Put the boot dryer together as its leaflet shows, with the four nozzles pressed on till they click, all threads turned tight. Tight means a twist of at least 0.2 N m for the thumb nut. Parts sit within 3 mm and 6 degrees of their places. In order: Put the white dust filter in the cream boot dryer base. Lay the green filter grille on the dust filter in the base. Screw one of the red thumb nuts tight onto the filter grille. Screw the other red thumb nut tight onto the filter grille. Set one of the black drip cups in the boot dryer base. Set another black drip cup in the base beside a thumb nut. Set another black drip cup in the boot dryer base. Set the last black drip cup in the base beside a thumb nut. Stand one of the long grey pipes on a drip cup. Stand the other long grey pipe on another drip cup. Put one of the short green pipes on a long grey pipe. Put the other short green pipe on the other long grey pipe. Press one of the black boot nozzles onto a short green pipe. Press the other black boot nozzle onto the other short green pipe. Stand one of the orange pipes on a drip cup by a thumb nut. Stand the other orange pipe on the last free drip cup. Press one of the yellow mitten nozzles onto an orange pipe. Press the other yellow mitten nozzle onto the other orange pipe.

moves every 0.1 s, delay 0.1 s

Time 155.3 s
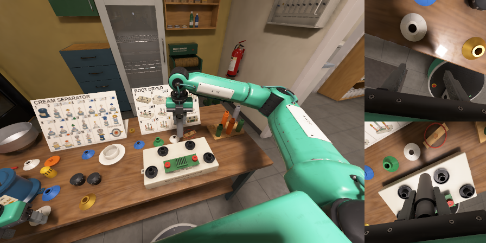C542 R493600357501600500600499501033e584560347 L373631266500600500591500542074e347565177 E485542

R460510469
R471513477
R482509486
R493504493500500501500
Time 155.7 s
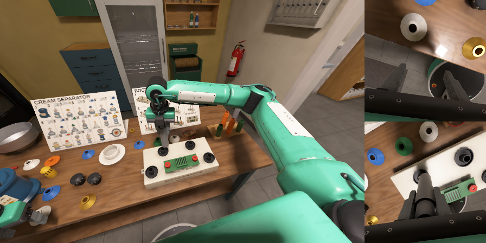C542 R477604344501600500600499501033e569561350 L373632266500600500591500542074e347564177 E485542

hold
hold
hold
R501499500
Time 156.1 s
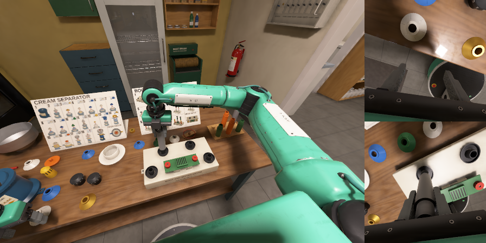C542 R474605342500600500600500501033e567562350 L373632266500600500591500542074e347564177 E485542

hold
hold
R502499500
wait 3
R500504500
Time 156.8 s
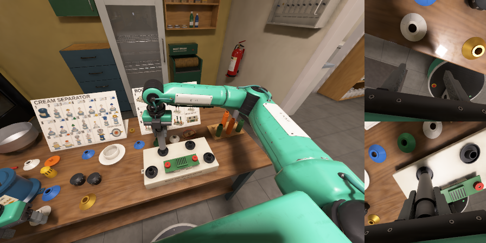C542 R475605343500600500600500501033e567562350 L373632266500600500591500542074e347564177 E485542

R499508500501500500500
R500510500
R501509499
R501510499
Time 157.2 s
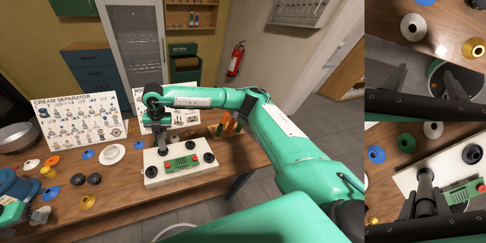C542 R474609343500600501600500501033e566563350 L373632266500600500591500542074e347564177 E485542

R501511499
R501512500
R501511499
R502508499
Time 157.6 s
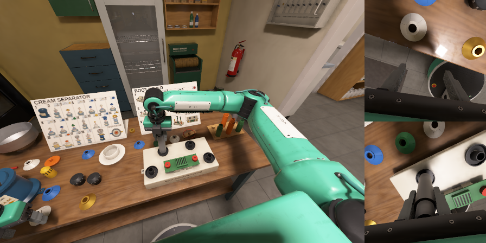C542 R474614343500600501600500501033e567566349 L373632266500600500591500542074e347564177 E485542

R502504499
R501502500
hold
hold
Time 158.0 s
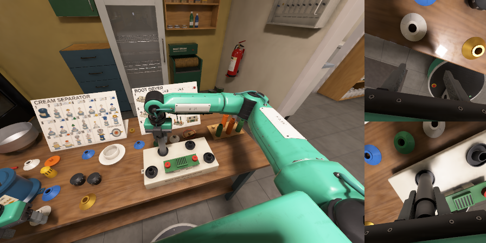C542 R474616343500600500600500501033e567567349 L373632266500600500591500542074e347564177 E485542

hold
R501499500
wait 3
R501499499500500500521
hold
hold
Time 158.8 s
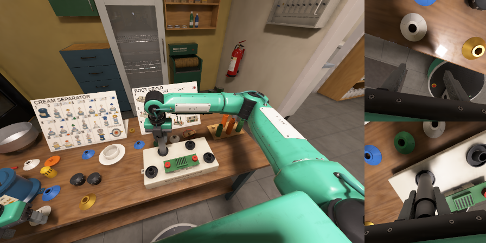C542 R474616343500600500600500501034e567567349 L373632266500600500591500542074e347564177 E485542

hold
hold
R501490499
R501476499
